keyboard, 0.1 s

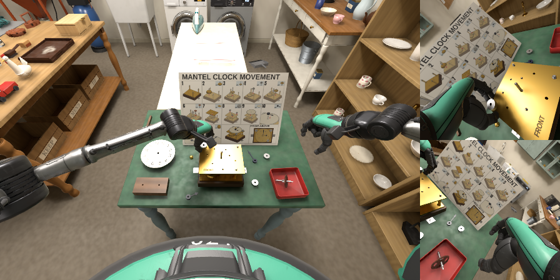R 330 453 351, -1 100 1, -26 -1 97, 39, tips 15 9 124, 15 84 125, 6 43 74, -10 41 66, -21 39 60. L -24 520 386, 0 100 -1, -53 -1 -85, 31, tips 15 -24 124, 24 -70 125, 7 -70 125, -10 -40 64, -21 -39 58. Base. Head 0 52. Camera 1488, 0 78 62, 100 0 0

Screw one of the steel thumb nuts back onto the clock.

R> x1 L> q11 x1 thumb 0 -1 0 ring 0 0 1
